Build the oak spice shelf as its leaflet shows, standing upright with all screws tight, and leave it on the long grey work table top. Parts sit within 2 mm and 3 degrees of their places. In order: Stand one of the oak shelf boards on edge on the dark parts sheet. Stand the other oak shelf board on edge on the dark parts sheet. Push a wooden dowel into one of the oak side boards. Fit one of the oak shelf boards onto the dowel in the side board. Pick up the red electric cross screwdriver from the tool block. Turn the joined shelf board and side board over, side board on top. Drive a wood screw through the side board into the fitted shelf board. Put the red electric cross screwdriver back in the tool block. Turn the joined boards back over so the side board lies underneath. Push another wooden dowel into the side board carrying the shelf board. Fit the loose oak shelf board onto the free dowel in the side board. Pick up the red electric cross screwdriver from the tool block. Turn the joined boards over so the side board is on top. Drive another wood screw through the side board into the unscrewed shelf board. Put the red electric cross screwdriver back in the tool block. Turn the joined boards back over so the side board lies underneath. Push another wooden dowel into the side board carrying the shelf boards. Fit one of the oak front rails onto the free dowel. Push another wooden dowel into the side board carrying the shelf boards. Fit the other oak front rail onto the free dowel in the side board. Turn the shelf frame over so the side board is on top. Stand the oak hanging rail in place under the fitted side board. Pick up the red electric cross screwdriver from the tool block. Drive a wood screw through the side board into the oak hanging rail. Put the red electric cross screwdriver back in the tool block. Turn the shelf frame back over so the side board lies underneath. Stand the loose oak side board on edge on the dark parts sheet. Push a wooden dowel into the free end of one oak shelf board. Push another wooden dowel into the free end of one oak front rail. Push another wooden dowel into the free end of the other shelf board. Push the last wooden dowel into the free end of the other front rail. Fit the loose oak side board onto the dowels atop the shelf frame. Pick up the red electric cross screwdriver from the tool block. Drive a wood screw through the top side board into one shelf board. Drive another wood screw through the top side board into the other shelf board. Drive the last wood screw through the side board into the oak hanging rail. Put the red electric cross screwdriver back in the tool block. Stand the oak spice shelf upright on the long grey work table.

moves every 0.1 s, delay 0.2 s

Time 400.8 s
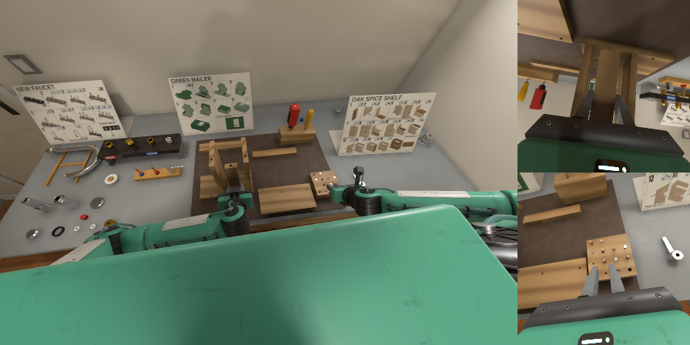C558 R578663337490574566599500514020e657572274 L478651329488557581401500485039e394633269 E491558

hold
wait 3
L498499499
R497499499 L497499498
L497499498
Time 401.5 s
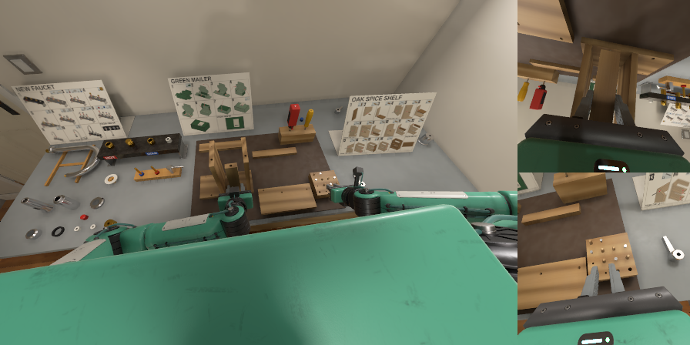C558 R578664337491574566599500514020e656573274 L478651329488557581401500485039e394633269 E491558

hold
hold
R499500499 L499500500
R499502502 L499500503
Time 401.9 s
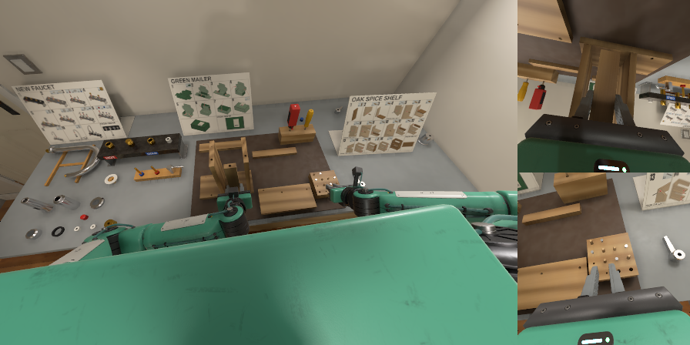C558 R578664337491574566599500514020e656573274 L477651329488557581401500485039e393633269 E491558

R499504506 L498501507
R498507512 L497502511
R497511517 L496503515500501499500
R497512517 L496503516
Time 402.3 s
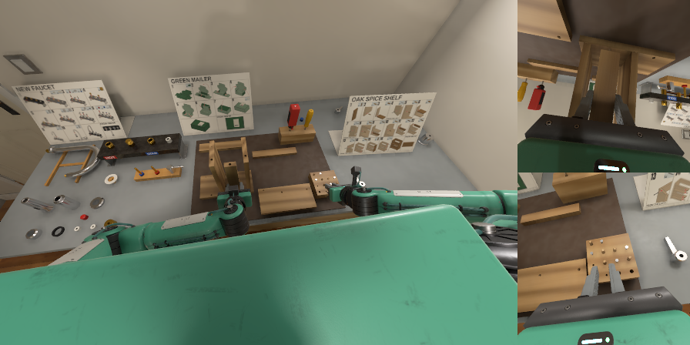C558 R577666339491574566599500514020e656574275 L477651332488557581401500485039e393633270 E491558

R497512513 L496503514e497495507
R498511507 L497503509
R499510502 L498503504
R500508500 L499504500
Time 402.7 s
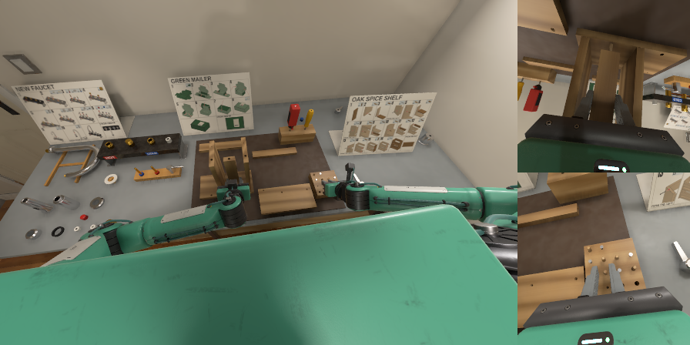C558 R577671346491574566599500514020e653579278 L476653338489557581401501486039e392631271 E491558

R499505499500501500480 L499505498
L499506498
L499506499
L500505498
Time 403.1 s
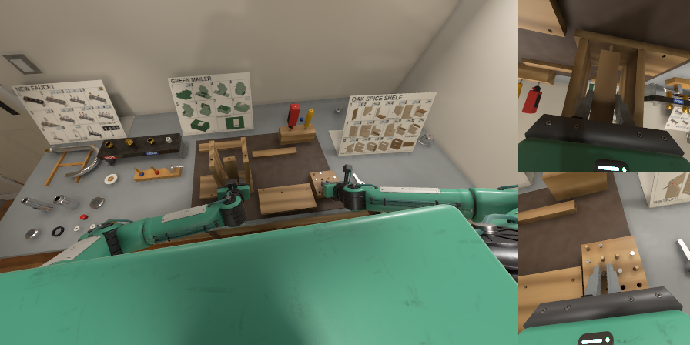C558 R576674346491574566599500513007e652582279 L475655339489557581401501486039e392631271 E491558

L500505499
hold
hold
L499504499500500499515
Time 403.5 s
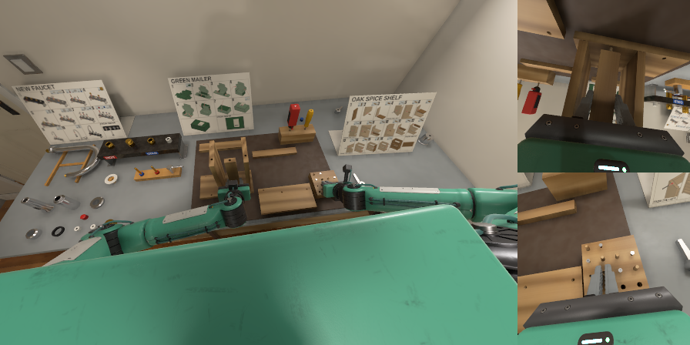C558 R576674347491574566599500513006e652582280 L475656339489557582401501486039e392631271 E491558

hold
L499503499
hold
L499497498
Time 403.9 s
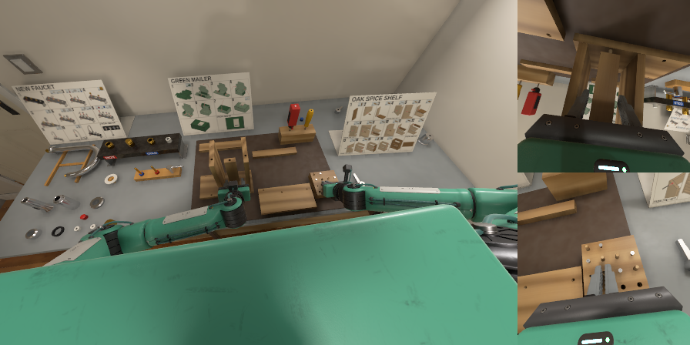C558 R577674347491575566599500513006e652582280 L475657339489557582401501486054e392631270 E491558

L499489498
L500479499e500495509
L500465500500500500500e501492514
L499454500e503491517
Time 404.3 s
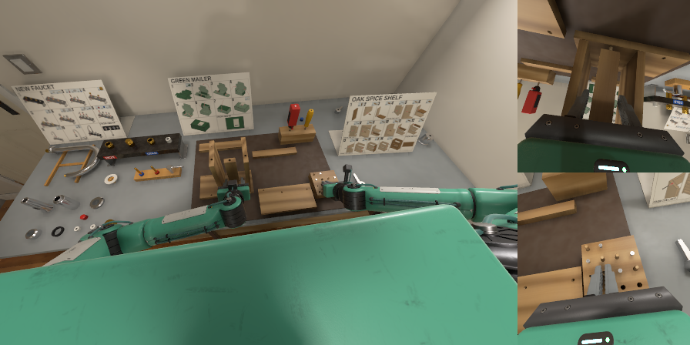C558 R577674346491574566599500513006e652582279 L475654339489557582401502486054e392631270 E491558

L499449499e505491519
L500449499499500500500e508491521
L499453500497500500500e510491521
L499460500494500499500e511491521
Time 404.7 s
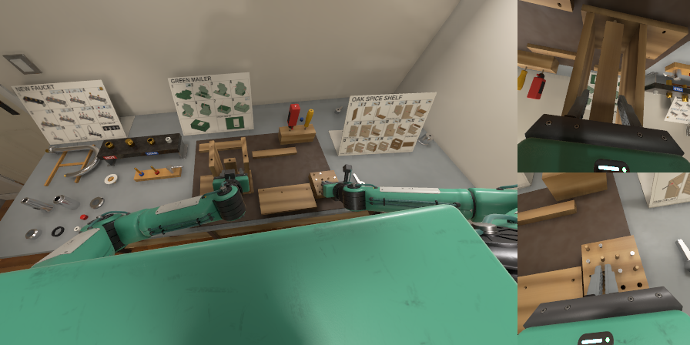C558 R577674346491574566599500513006e652582279 L475635339489557581401501486054e393628277 E491558

L499470500491499498500e512492519
L498477500488499498500
L498483500485500498500e513492517
L498486500484500498500e504480524
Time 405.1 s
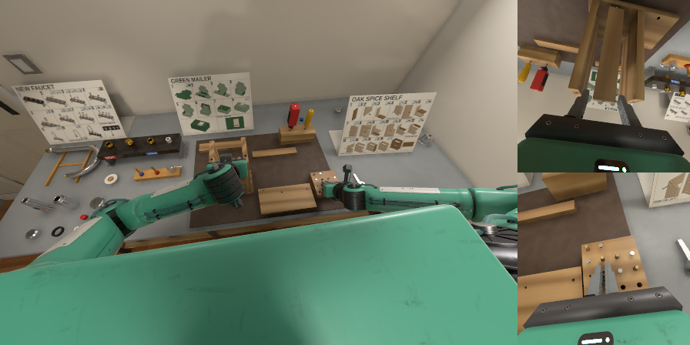C558 R577674346491574566599500513006e652582279 L475620339490566575401502486054e397624285 E491558

L499490500487500498500e495470527
L498492500491500499500e490470523
L498496499495500499500e493482513
hold
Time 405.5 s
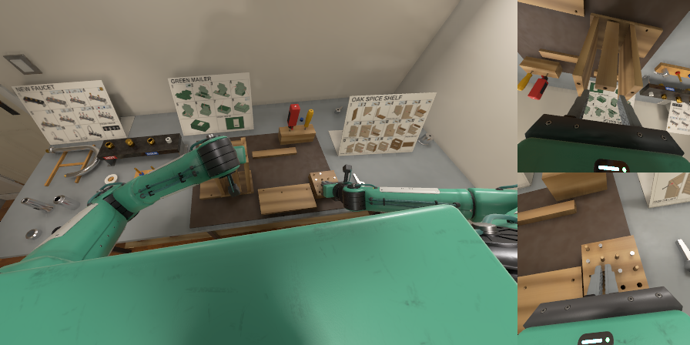C558 R576675346491574566599500513006e652582279 L475615340492580560401501486054e399617295 E491558

hold
L499499498500500500460
L499499499500500500460
L499499499500500500460
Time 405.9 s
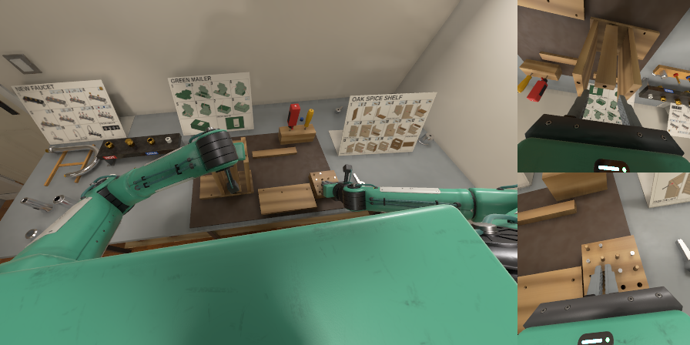C558 R577674346491574566599500513006e652582279 L475614339493581558401502486054e397612298 E491558

L499500499500500500471
hold
hold
hold
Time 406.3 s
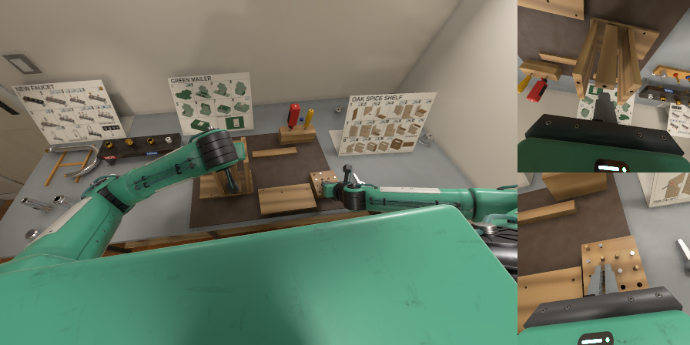C558 R577674346491574566599500513006e652582279 L475615340493582557401501486000e397612298 E491558

L499501498e497497501
L499504498e495494501
L499507499e493493501
L499509499e493494500
L499509499e495498498
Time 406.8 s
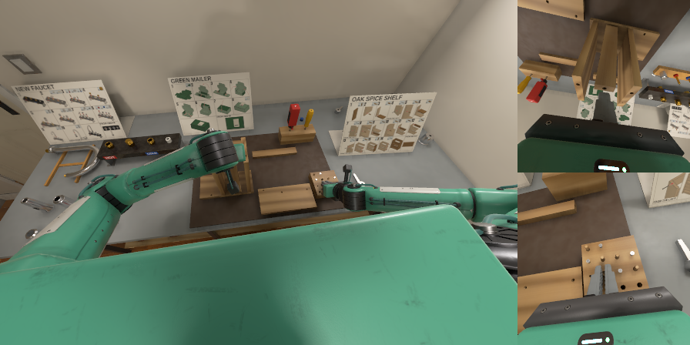C558 R576674346491574566599500513006e652582279 L475616339493582557401501486000e396611298 E491558

L499508499e497501497
L499511499
L498513500
L498515501
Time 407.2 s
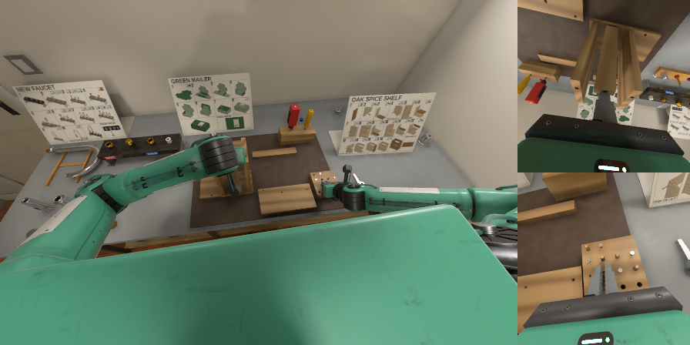C558 R576675347491574566599500513006e652582280 L475619340493581558401502486000e394610298 E491558

L498516501
L498517500
L498518500
L498519501
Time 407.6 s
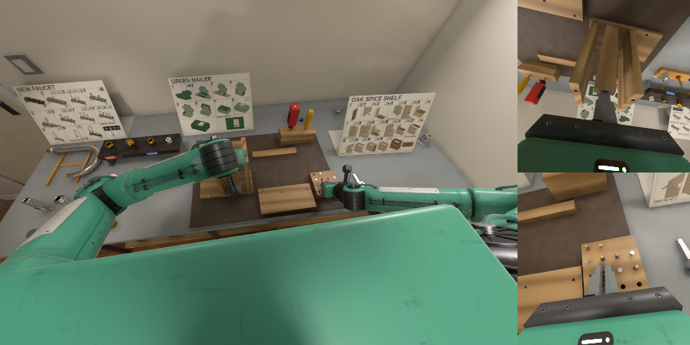C558 R576675347491574566599500513006e652583280 L475621341493580559401502486000e393610298 E491558

L498518501
L498519501
hold
hold
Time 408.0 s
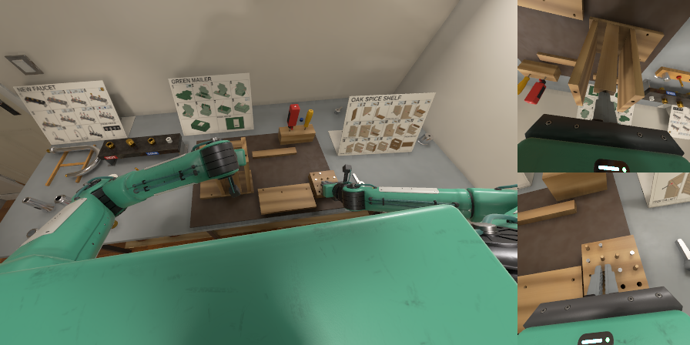C558 R576675347491574566599500513006e652583281 L475621341493580560401502486000e393611298 E491558

R499495500 L498516500
R499489500 L498512499
R499482500 L498506499
R497479500 L497499498
R490480497 L491491492e494494501
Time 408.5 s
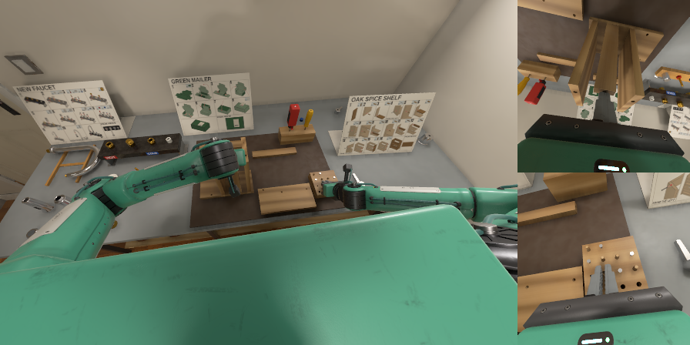C558 R576673347491574566599500513006e652581280 L475621341493580560401502486000e393611298 E491558

R479483494501499500500 L483484487499499499500e483485501
R460490490e487520517 L473483482498496495500e470477496
R445498487500498500500 L467487482495491490500e460473488
R437502486 L467492488492483483500e454468484
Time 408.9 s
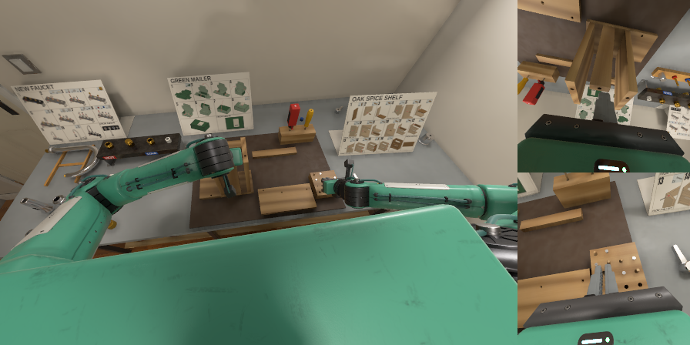C558 R572665345491574566599500514006e653579279 L472617337493581558401502485000e390608297 E491558

R436503486500498499500 L470496495489477477500e456473477
R437503485 L473497497487475474500e463489468
R438502485500499500500 L474497497487474473500e469501462
R438501485 L474497496486474475500
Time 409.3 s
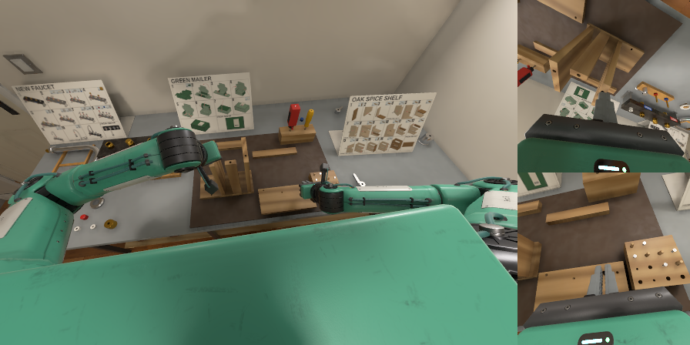C558 R548665340489574566599500516006e641597291 L459614333501588548410521463000e373596290 E491558

R437501486500498500500 L473497496485474477500
R437502486 L473497497484473479500
R438503486500498500500 L474497498482473480500
R439503486 L474496498480473481500
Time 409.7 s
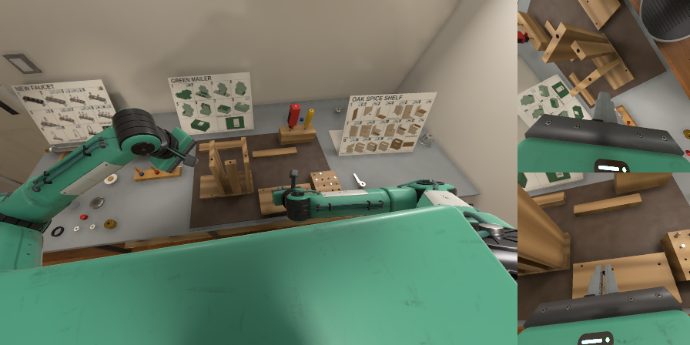C558 R521666334488575566598500518006e620616300 L448612332520593532443538427000e361596274 E491558

R439502486501498501500 L475495497479474483500
R438501486 L475495496479475484500
R439502485500498500500 L477495497480477485500
R439502485 L479496498486483489500
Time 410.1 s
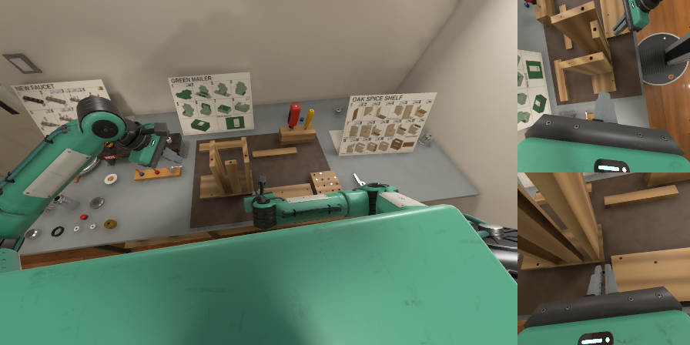C558 R495667329487574566598500520006e594630304 L437611331536592516487523404000e355595262 E491558

R439502486500498501500 L482496499492491494500
R440501487 L488498499497496498500
R445502489 L493498500
R459506500 L498499499
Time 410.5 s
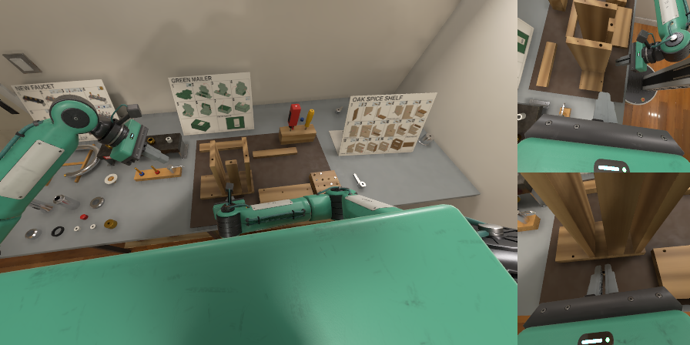C558 R468669323486574565598499522006e567636304 L428609330549587507514501401000e351593254 E491558

R476509511
R490508515
R497506512
R500503506
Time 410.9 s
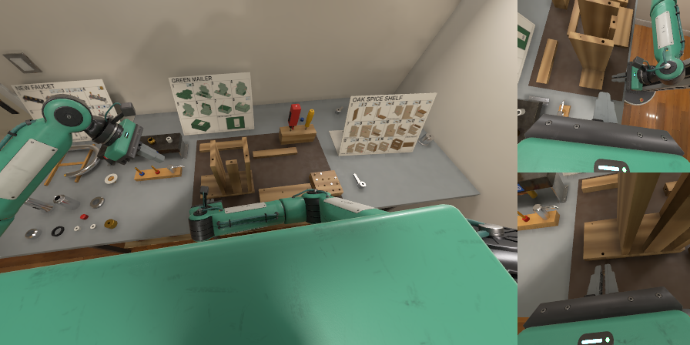C558 R450671323485574565597500523006e550636302 L425609331549587508515500401000e351592253 E491558

hold
R501499499
hold
hold
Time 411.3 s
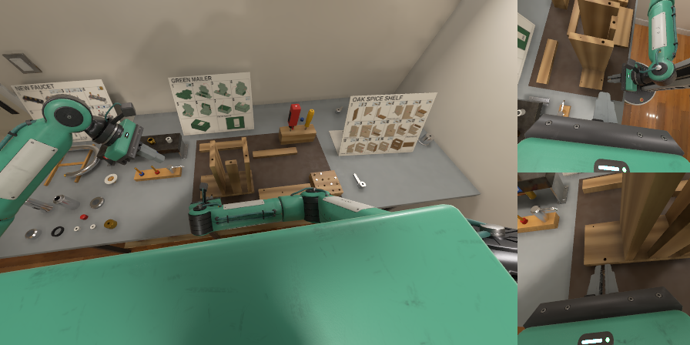C558 R449673326484574565597500523006e549636303 L425609330549587508515500401000e351592253 E491558

hold
R502499500 L502499499
R503500500 L504499499
R503500499
hold
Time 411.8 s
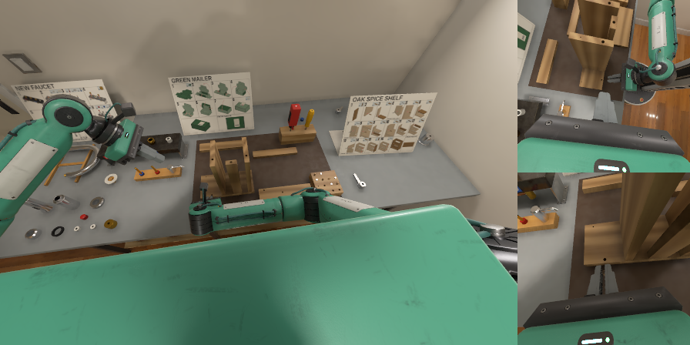C558 R449673326484574565597500523006e549636303 L426609330549587508515500401000e351592253 E491558

hold
R501499500
R500499503
R499499508
R498499513
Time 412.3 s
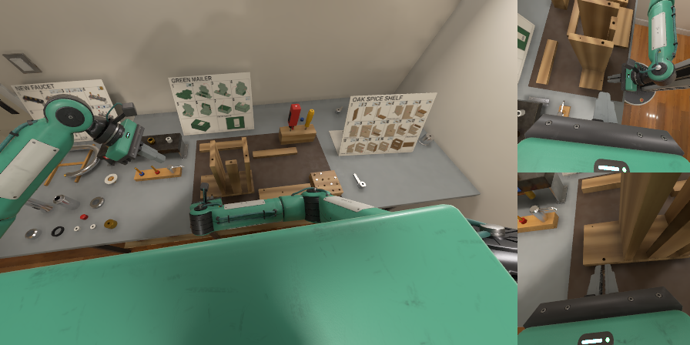C558 R449673326484574565597500523006e550636303 L426609331549587508515500401000e351592254 E491558

R497499517
R497499517500500500500
R498500514
R499503508
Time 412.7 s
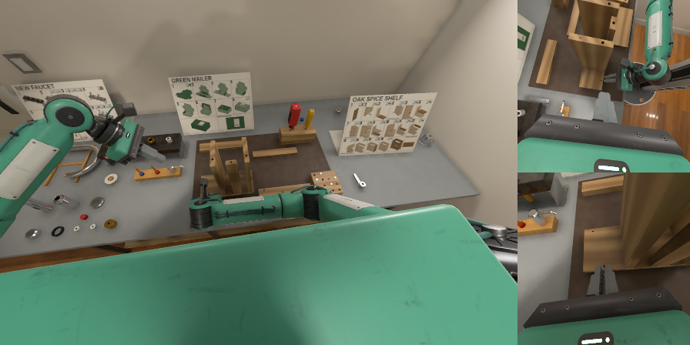C558 R448673332485574565597500523006e549634305 L426609331549587508515500401000e351592254 E491558

R500505503
R501506499
R501506498
R501505499
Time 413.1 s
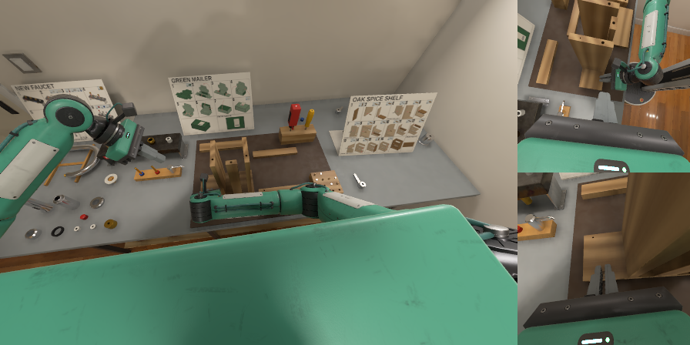C558 R447675336485574565597500523006e548633306 L426609330549587508515500401000e351592253 E491558

R501503499
hold
R501501500 L501499500
hold
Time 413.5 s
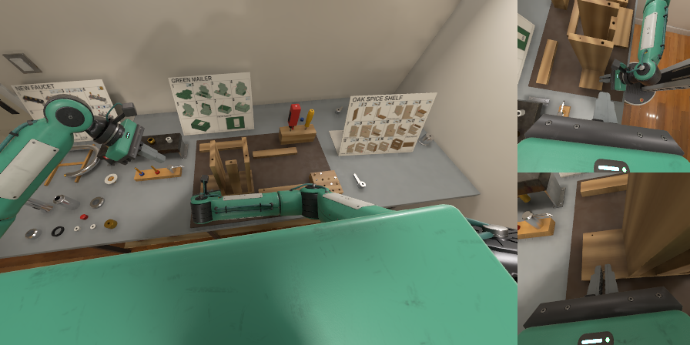C558 R447677336485574565597500523006e548634305 L426609331549587508515501401000e351592254 E491558

hold
hold
hold
R501499499500500500510
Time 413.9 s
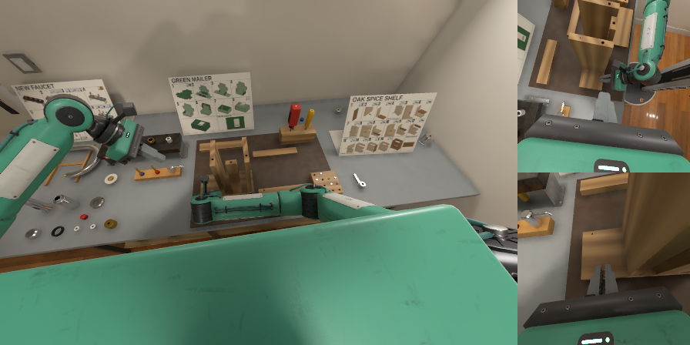C558 R447677336485575565597500523006e548634305 L426609331549587508515500401000e351592254 E491558

R501498499500500500508
hold
hold
R501499499
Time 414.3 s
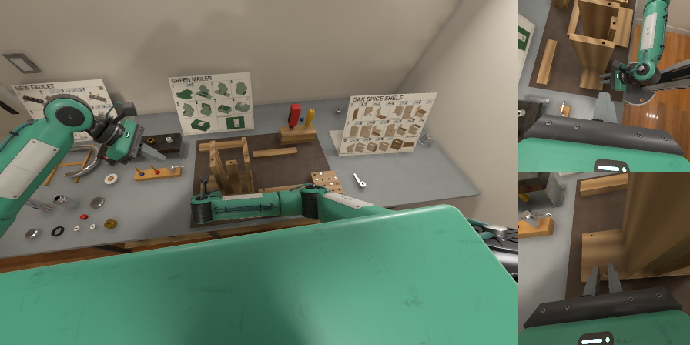C558 R447677336485574565597500523014e548634305 L426609331549587508515500401000e351592254 E491558

R501497499
R501493499
R501488500
R501485500
R501487500
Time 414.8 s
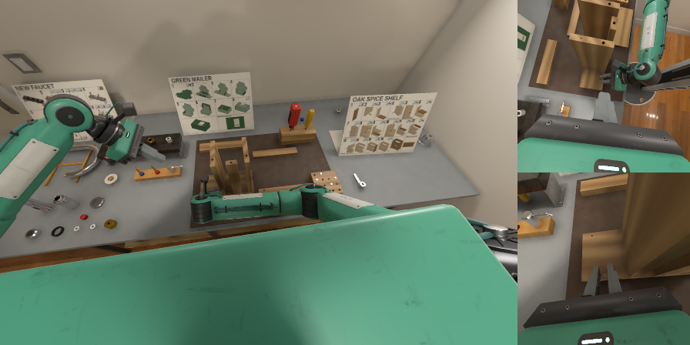C558 R447676336485575565597500523014e548633305 L426609331549587508515500401000e351592254 E491558

R501492500
hold
hold
R501499499500500500486
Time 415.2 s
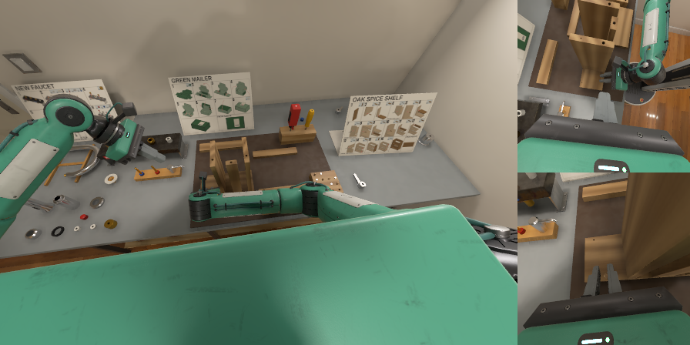C558 R447672336485575565597500523014e548633307 L426609331549587508515500401000e351592254 E491558

hold
hold
hold
hold
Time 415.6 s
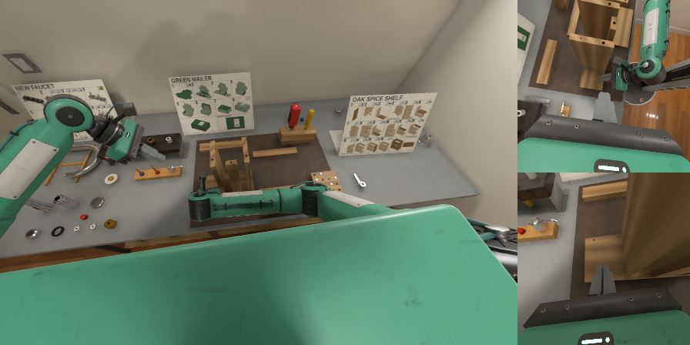C558 R447672336485575565597500523000e548633307 L426609331549587508515500401000e351592254 E491558

R501502499
R501506499
R501509499
R501509499
R501508499
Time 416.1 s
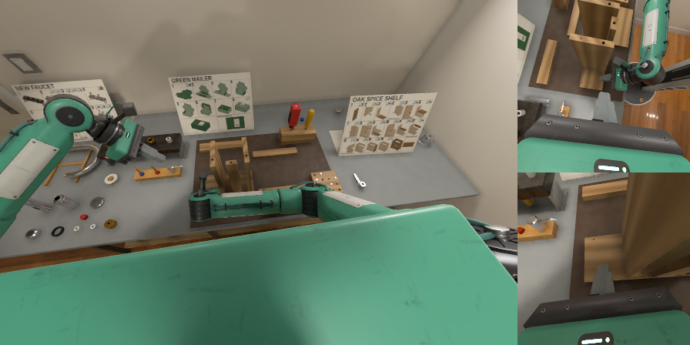C558 R447673336485575565597500523000e548633306 L426609331549587508515500401000e351592254 E491558

R501506499
R502506499
R502508500
R502509500
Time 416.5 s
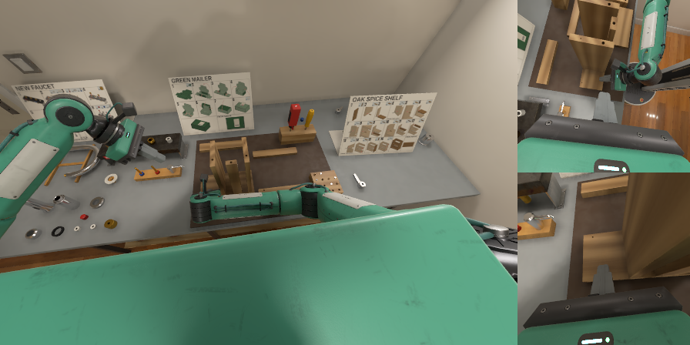C558 R447676336485574565597500523000e548633306 L426609331549587508515501401000e351592254 E491558

R502509499
hold
hold
hold
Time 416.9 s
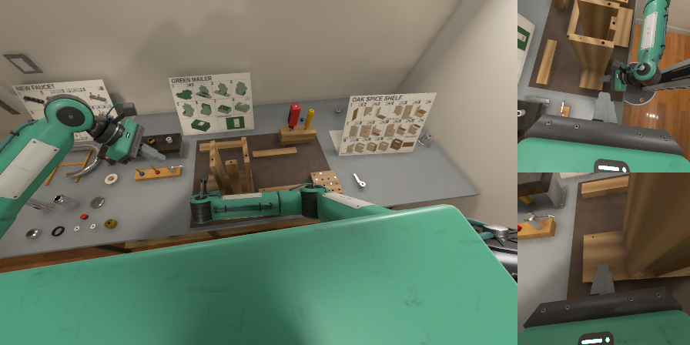C558 R446676337484574566597500523000e547633306 L426609331549587508515501401000e351592254 E491558

hold
R502507500499500500500
hold
R504505499
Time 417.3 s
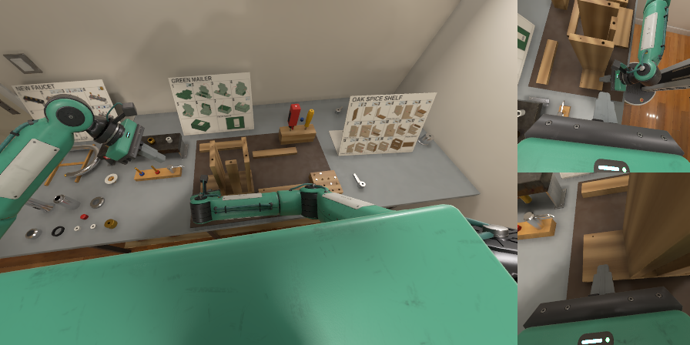C558 R446676336484574566597500523000e547634306 L426609331549587508515501401000e351592254 E491558

R504501499
R503496498
R503489496
R505481487
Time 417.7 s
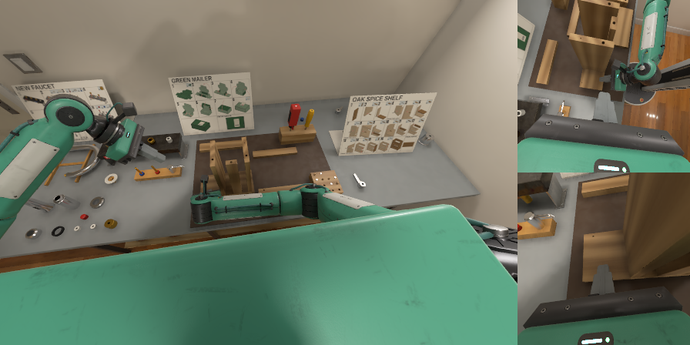C558 R447676336484574566597500523000e548634306 L426609331549587508515500401000e351592254 E491558

R508476473
R511468470500500500540
R513456479500500500540
R514445490500500500540
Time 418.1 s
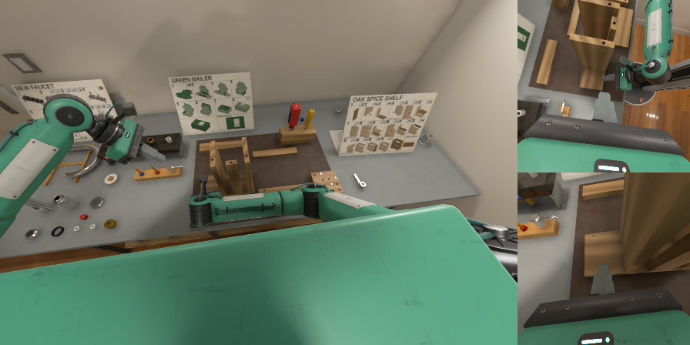C558 R449670330484574565597500523000e549634305 L426609331549587508515500401000e351592253 E491558

R515440496500500499540
R515438499500500499540
R515438499500501500540
R513447498501501500540
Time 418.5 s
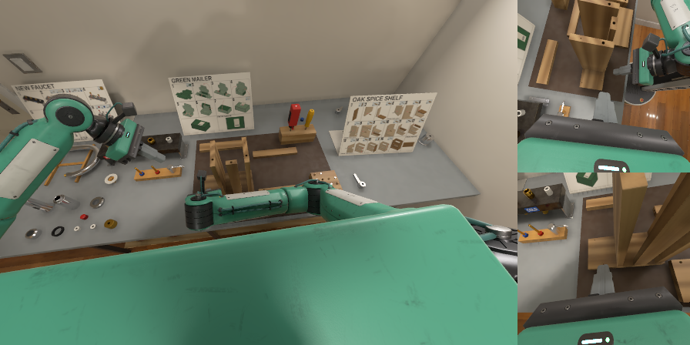C558 R454649324484575565597500524002e550631309 L426609331549587508515500401000e351592254 E491558

R508465498
R503478499500499500500e496466531
R504484499500500500500e499441551
R506484501e499442545
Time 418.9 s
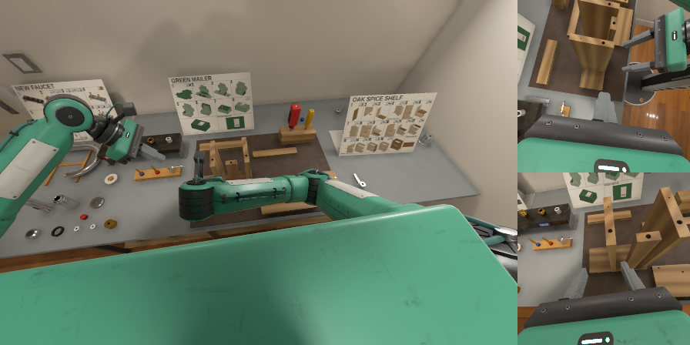C558 R458628324484574565597500523063e547626315 L426609331549587508515500401000e351592254 E491558

R507485500e498459528
R506484499e498469518
R505484498e498472515
R508477502e502466517
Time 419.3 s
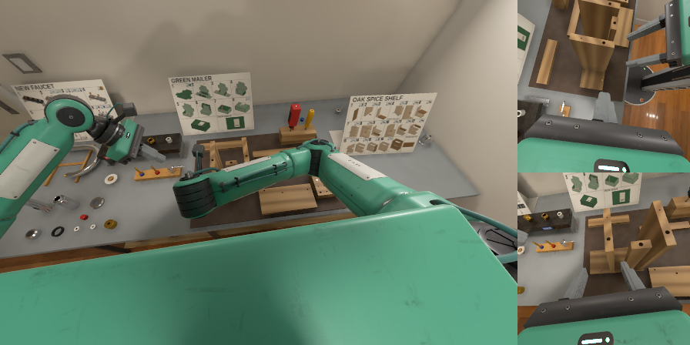C558 R460621324484574565597500523063e546605331 L426609331549587508515500401000e351592253 E491558

R516467508e510457521
R527469520498504500500e524452522
R537485534496512501500e538449520
R543497544494519501500e547447517
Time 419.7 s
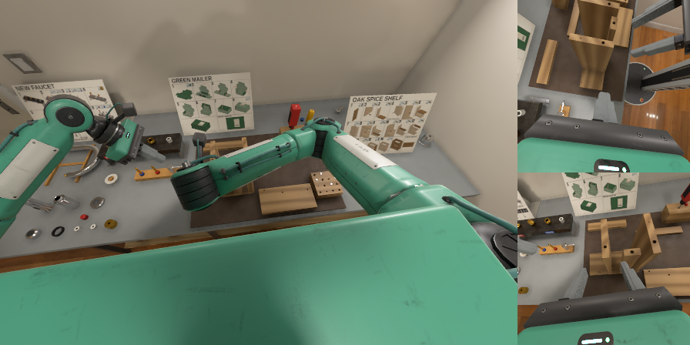C558 R464611326484574565597500523063e548590339 L426609331549587508515501401000e351592254 E491558

R545501547493522502500e546446511
R544500546493523502500e543446506
R544500545493523502500e540452501
R544499545493523503500e541474497
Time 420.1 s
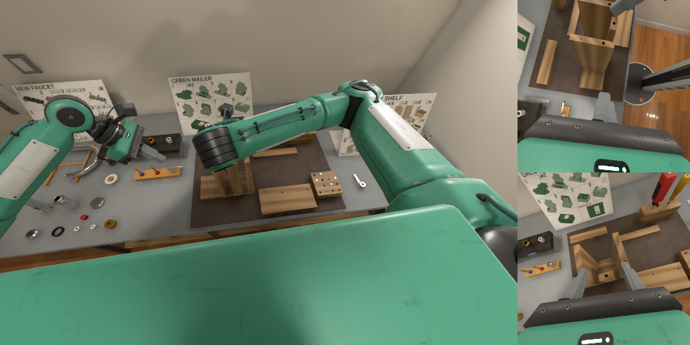C558 R480608343498579562600503499063e565568346 L426609331549587508515500401000e351592253 E491558

R544500545492523503500 Le500500502
R540507543493523502500
R533519538495523501500 L501498499500500500500
R525536532497523500500
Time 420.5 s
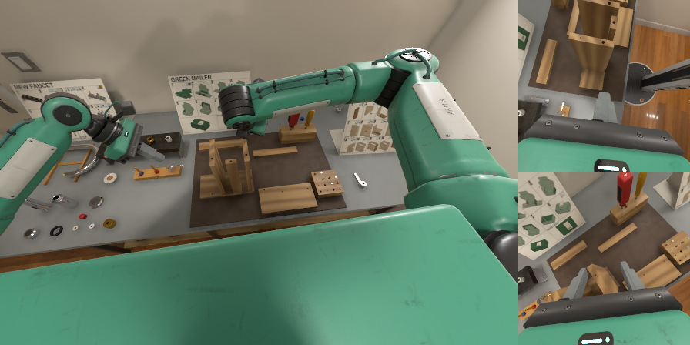C558 R498607363514585550594505465063e582554346 L426608330549587508515500401000e351592253 E491558

R517546528499524498500
R512553525500524496500
R511555524501523496500
R512556524502523496500
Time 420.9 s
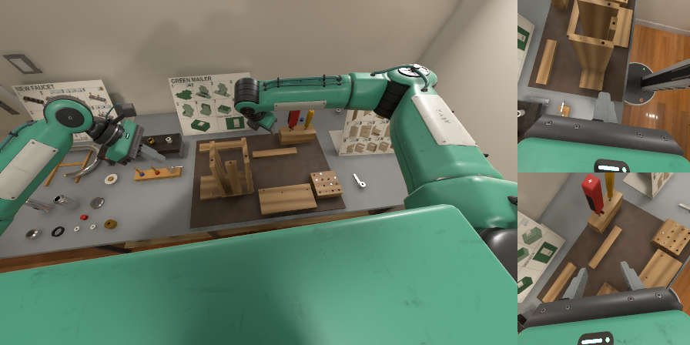C558 R509622378529588538576503435063e584563345 L426609330549587507515500401000e350592253 E491558

R512556523502523497500
R511554522501523497500
R511553522501523497500
R509547518502520497500
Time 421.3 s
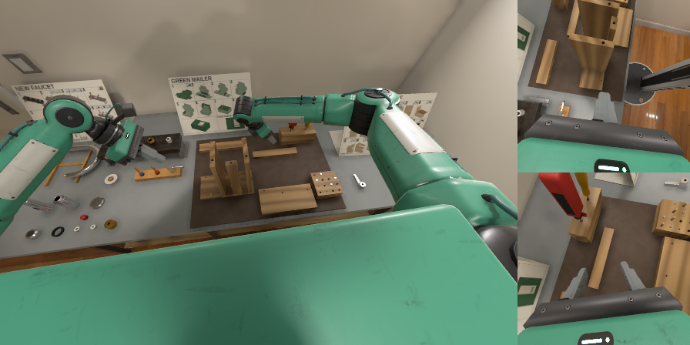C558 R514645389545586525549500413063e574577344 L426609330549587507515500401000e350592253 E491558

R508538510502515497500
R506526504502510498500
R504516500501506498500
R502508499
